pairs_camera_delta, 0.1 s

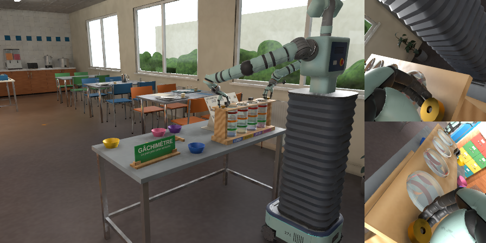R 693 -191 2163, 1 96 26, -88 14 -45, 36, tips 12 15 105, 18 64 106, 3 64 105. L 281 -106 1839, 1 97 24, -97 7 -24, 36, tips 13 -15 105, 17 -63 105, 4 -64 105. Base. Camera 621, -1 -97 -25

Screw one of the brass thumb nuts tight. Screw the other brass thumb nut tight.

R: position x=+0 y=+0 z=-2 rotation rx=-0.7 ry=-23.2 rz=-6.0 grip=-1 thumb thumb_x=+0 thumb_y=+0 thumb_z=+0 index index_x=+0 index_y=+1 index_z=+0 middle middle_x=+0 middle_y=+0 middle_z=+0 | L: position x=+1 y=+0 z=-1 rotation rx=+0.3 ry=-22.7 rz=-5.9 grip=-1 thumb thumb_x=+0 thumb_y=+1 thumb_z=-1 index index_x=+0 index_y=+0 index_z=+0 middle middle_x=+0 middle_y=+0 middle_z=+0 | base forward=+0 left=+0 turn_left=+0.0
